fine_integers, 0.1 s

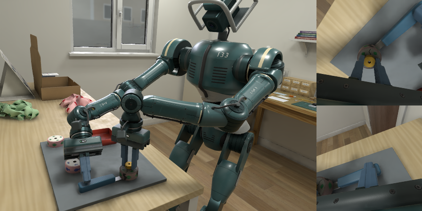R 681 -27 849, 33 72 -61, 91 -42 0, 0. L 550 10 861, 0 0 -100, 29 -96 0, 24. Base. Camera 1001 489 1272, -73 -61 -31, -66 75 8
68146,-2660,84909,-20700,-13323,-10185,0,54992,979,86090,31080,4536,60,2415,0,0,0

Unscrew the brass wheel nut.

68022,-2830,84015,-20868,-13335,-9968,0,55148,1051,85990,29080,11733,154,21,-1,2,1
